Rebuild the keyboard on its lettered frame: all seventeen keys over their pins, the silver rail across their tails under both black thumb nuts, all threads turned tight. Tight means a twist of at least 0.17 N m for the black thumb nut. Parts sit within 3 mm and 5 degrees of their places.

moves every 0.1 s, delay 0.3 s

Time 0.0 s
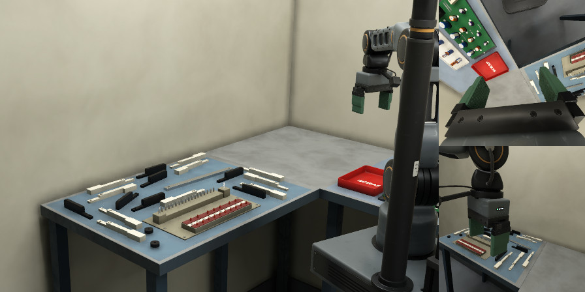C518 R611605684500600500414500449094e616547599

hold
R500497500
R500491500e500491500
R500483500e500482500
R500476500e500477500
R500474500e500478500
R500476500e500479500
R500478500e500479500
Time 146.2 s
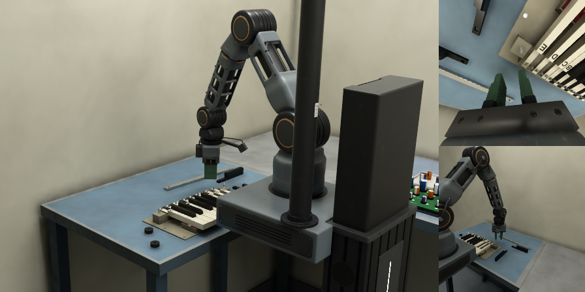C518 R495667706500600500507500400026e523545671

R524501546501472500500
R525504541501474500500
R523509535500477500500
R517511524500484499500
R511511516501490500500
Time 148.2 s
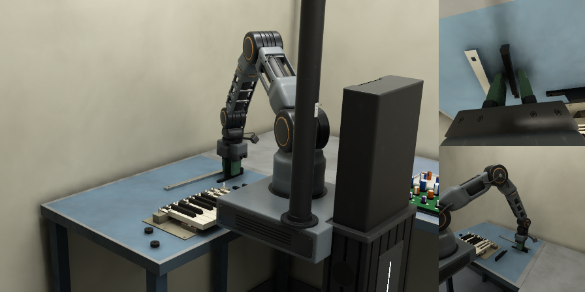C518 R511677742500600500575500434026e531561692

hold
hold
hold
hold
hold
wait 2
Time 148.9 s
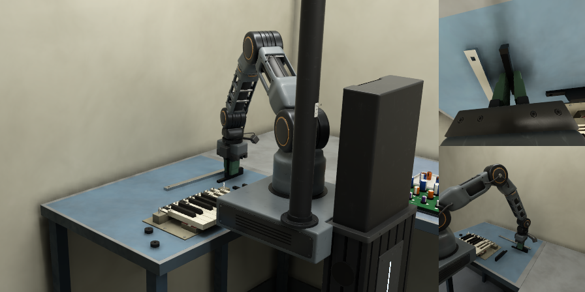C518 R511678741500600500575500434012e531561692

hold
R497489496500503500500
R494477490500508499500
R489465480501514499500
R486461471501520499500
R484470463500526499500
R483485458500529499500
R484496456500531498500
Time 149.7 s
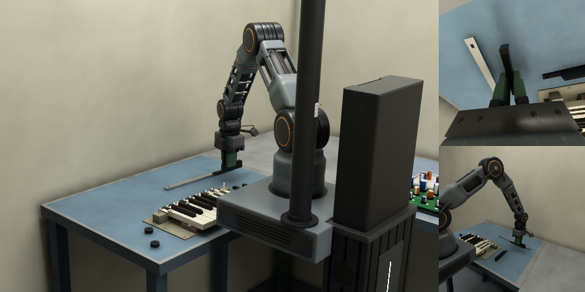C518 R508667736501600502565501424011e530554686

R487499455500531498500
R489500456500531498500
R492500457500531498500
R494501456499531498500
R496500456499531499500
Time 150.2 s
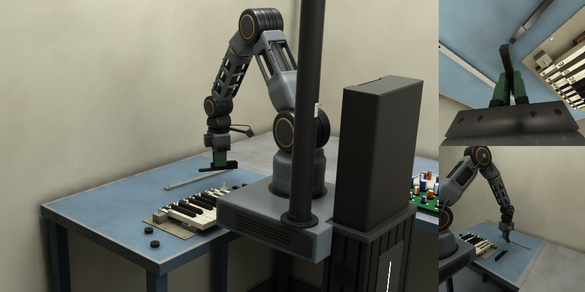C518 R501661713505600502517501401011e528543672

R499500457499531499500
R501501459499531498500
R502505463498528498500
R503508469498524499500
R503510478499517500500
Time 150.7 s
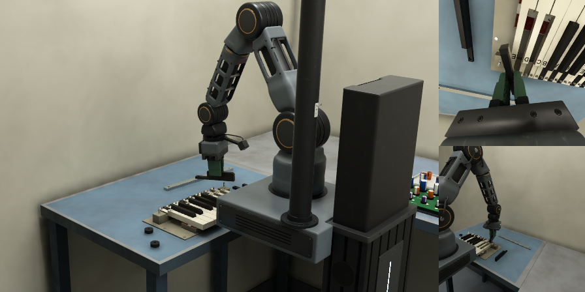C518 R499661690508600498462501408011e526538662

R502510487499511500500
R501506494
R501502498500502499500
hold
hold
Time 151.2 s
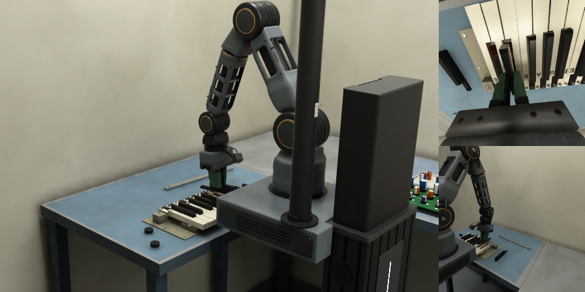C518 R501665678508599493434500425011e523538658

hold
R500501500
R500502500501500499500
R500503500
R500503500
R501504500
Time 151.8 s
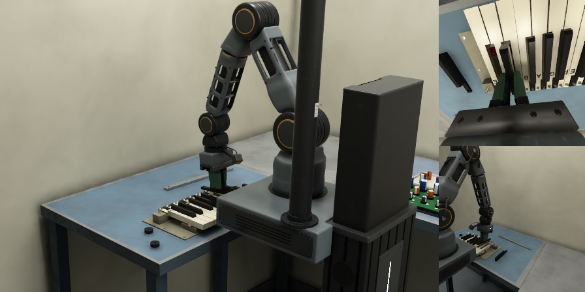C518 R501665678509599493433501426011e523538659

R501504500
R500505500501500501500
R500505500502500502500
R501505499503500503500
R501505499503500503500
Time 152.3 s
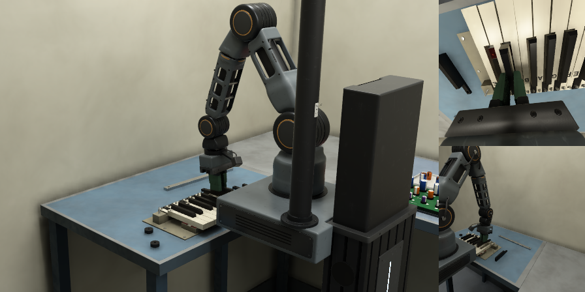C518 R501667678510599494433502426011e521539659

R501505499503500503500
R500506500502500503500
R500505500502500503500
R500503500
hold
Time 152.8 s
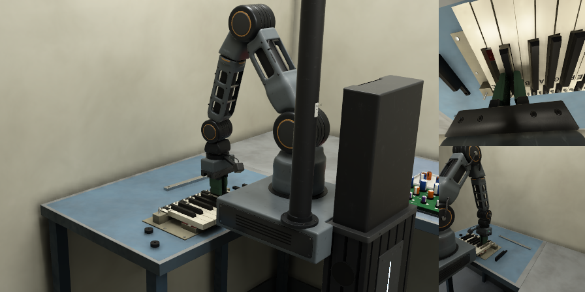C518 R501670677505600499433502426011e521540660

hold
R500500500500500500510
R500500500500500500505
hold
hold
hold
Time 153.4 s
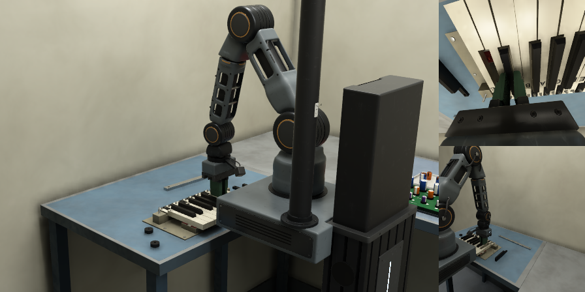C518 R501672677502600501433502426011e520541661

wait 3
R501490501
R502480503
R507475510
R512477518500499500510
R518486528
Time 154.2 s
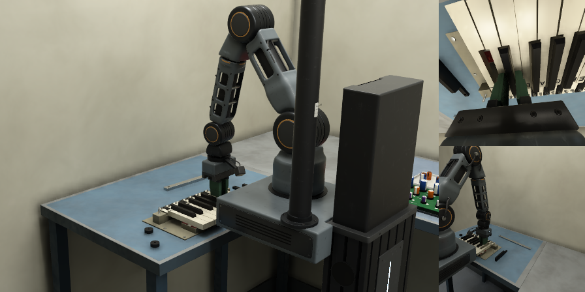C518 R501670678502600501433502426016e521540660

R525495535500499501500
R531500538
R535502538
R535510532500499500500
R532519526
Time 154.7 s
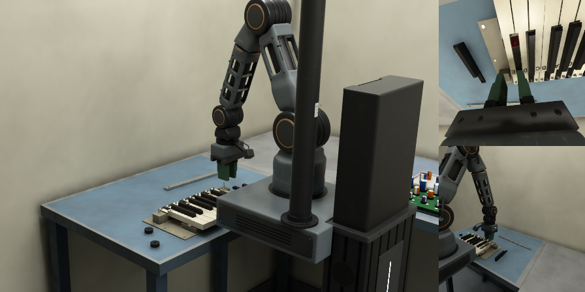C518 R508661689501600500434501425026e532535659

R524525519
R516524511
R507515505
hold
hold
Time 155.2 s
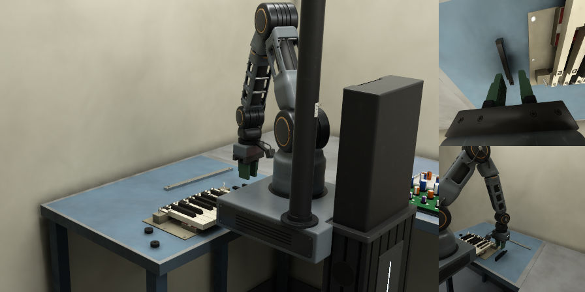C518 R525668704500600500435500424026e538540672

hold
R499509500
R499516500
R499516501
R500509501
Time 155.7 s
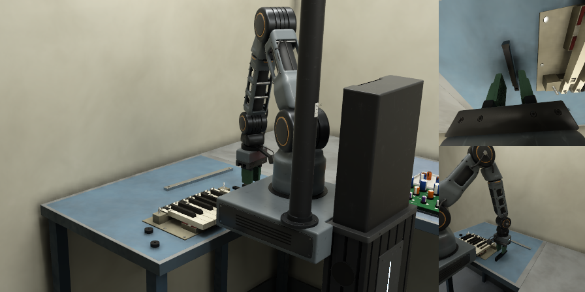C518 R526672706500600500435500424026e537543676

R500504500
hold
hold
R500500500500500500474
hold
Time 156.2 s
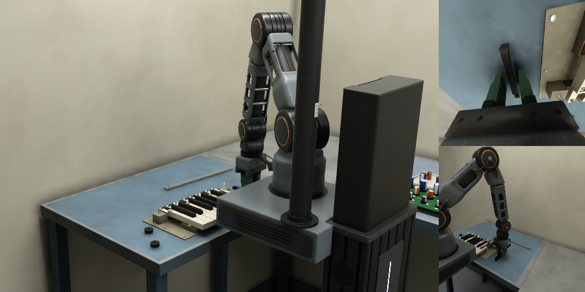C518 R526677706500600500435500424026e536547681

hold
hold
hold
hold
hold
hold
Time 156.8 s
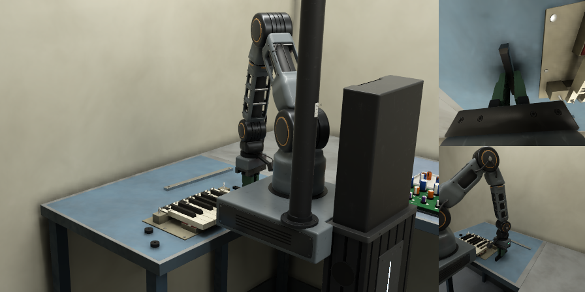C518 R526678706500600500435500424012e536547681

R494486495
R486470489499500499500
R473454477498500498500
R464450467496501497500
R462469461496501496500
R466497460496501496500
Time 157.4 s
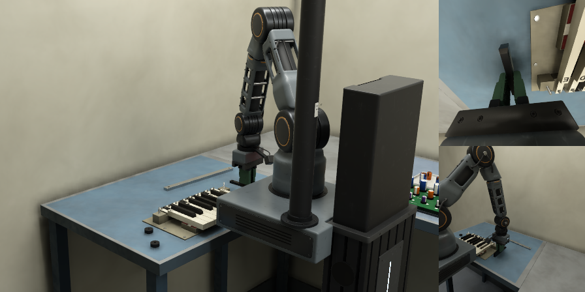C518 R522669703501600500435501424011e535543675

R475517469496501497500
R485522479497501498500
R494516490
hold
hold
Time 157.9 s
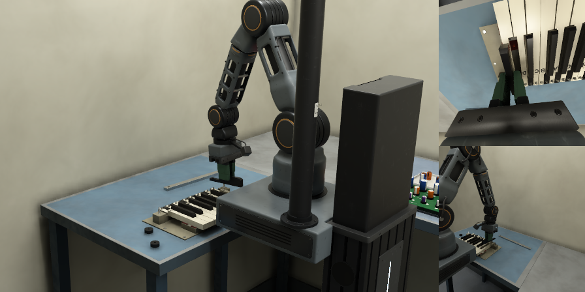C518 R506663685508599494433501425011e529536660

hold
R499501500
R499502500501500500500
R499503500
R499504500
R500504500
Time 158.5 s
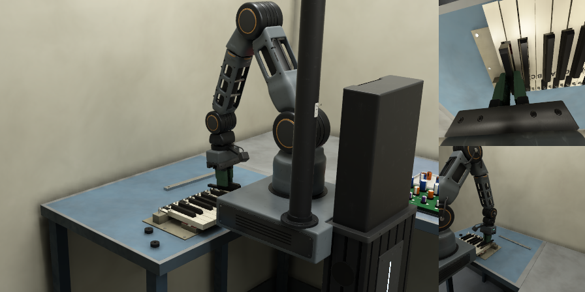C518 R505666683509599493433501426011e525538662

R500504500
R501504500
R500505500502500502500
R500505500503500503500
R501505499503500503500
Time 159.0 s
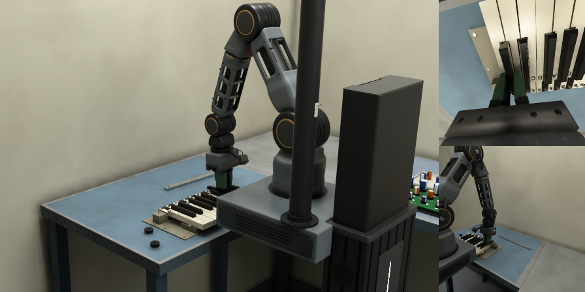C518 R505668683509599494433501426011e524540663

R501506499502500503500
R501506500502500503500
R500505500503499503500
R500504499
hold
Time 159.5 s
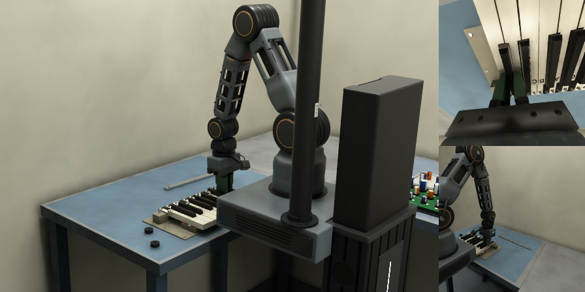C518 R505670683504600498433501426011e523540664

R500500500500500500500
hold
R500500500500500500510
R500500500500500500505
hold
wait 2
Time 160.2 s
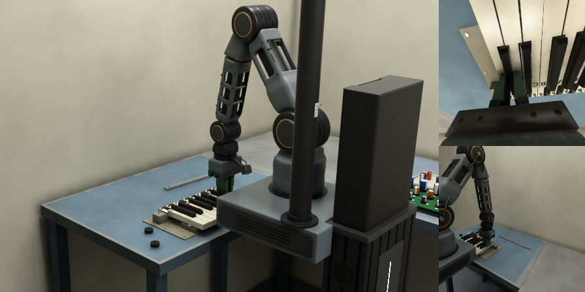C518 R506672683501600501433501425011e523541664

hold
hold
hold
R499494501500501500500
R497489502500503500500
R491486507500510500500
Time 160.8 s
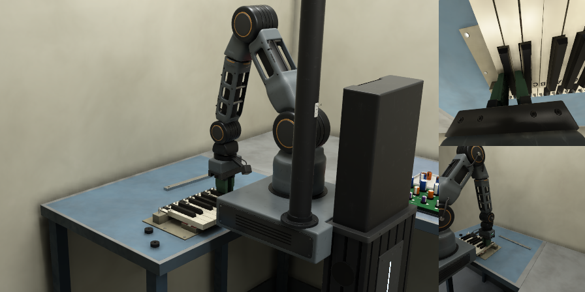C518 R506672683501600501434501425016e523541664

R484488513500518500516
R476492519499527500500
R469497523499534501500
R465500526500538501500
R463500527500540501500
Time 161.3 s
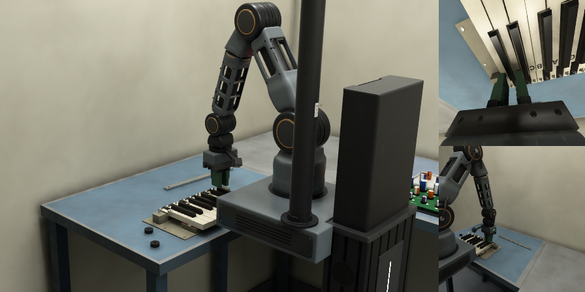C518 R501667687502600501420502439016e525539662

R461500526500541501500
R461500525500541501500
R461500524500541500500
R460501524500541500500
R463508521501537501500
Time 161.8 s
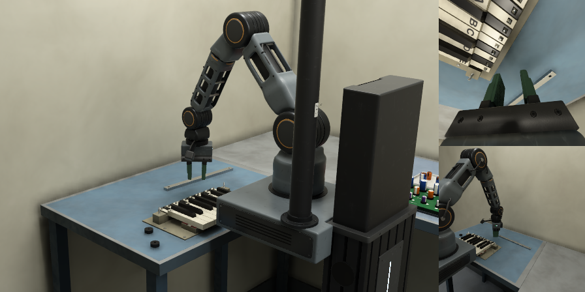C518 R481666700500600499400500506032e517545667

R468517518501532501500
R478522512500523501500
R487521507500514501500
R494513503
R498505501501502500500
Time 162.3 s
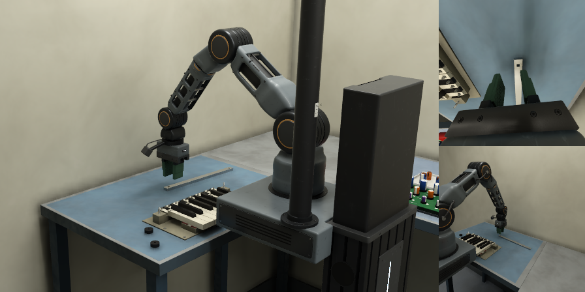C518 R462671710500600500424500566032e507557672

hold
R501500500500500500500
hold
hold
R500507499
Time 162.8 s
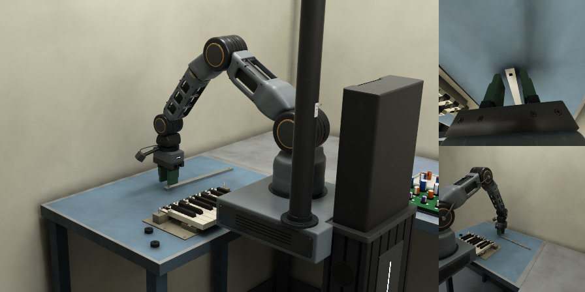C518 R460676711500600500431500572032e504563675

R499514497500499500500
R499515498
R500509499
R501504500
hold
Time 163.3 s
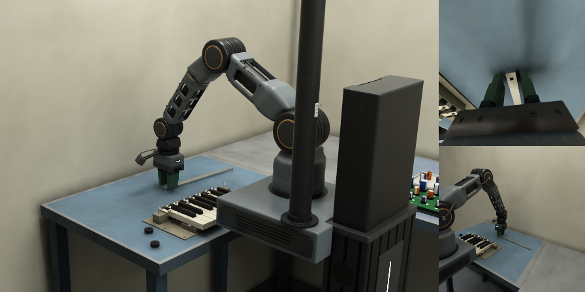C518 R460679711500600500430500571032e503565675

hold
R500500500500500500468
hold
hold
hold
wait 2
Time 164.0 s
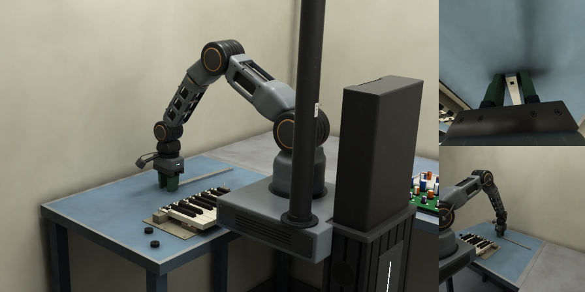C518 R460681711500600500430500571032e502566676

hold
hold
R500497500
R500494500
R500490500
R500487500
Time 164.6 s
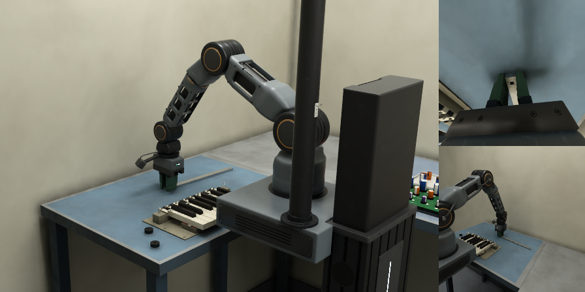C518 R460681711500600500430500571018e502566676

R500484500
R500484500
R500488500
R500492501
hold
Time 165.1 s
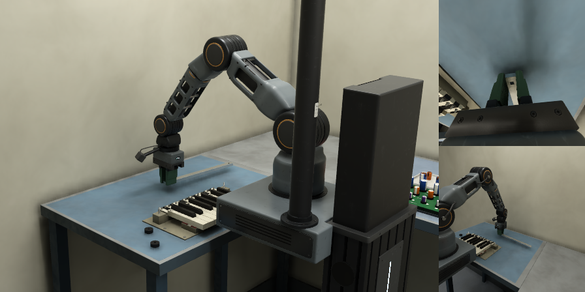C518 R460675711499600500430500571018e504563674

hold
hold
R498494493
R495488484501499499500
R491480469
R489477457501499499500
